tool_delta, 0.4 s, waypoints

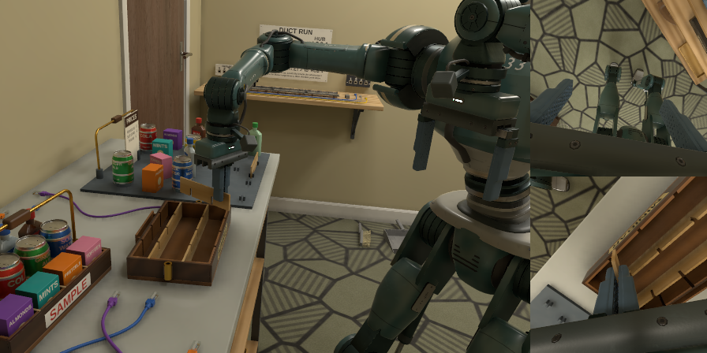R -68 381 899, 0 100 0, -60 0 -80, 3. L 276 211 614, 0 100 0, -50 0 87, 110. Base. Camera 1304, 2 35 94, 100 -6 0

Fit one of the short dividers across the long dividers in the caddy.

R542587501498500445497
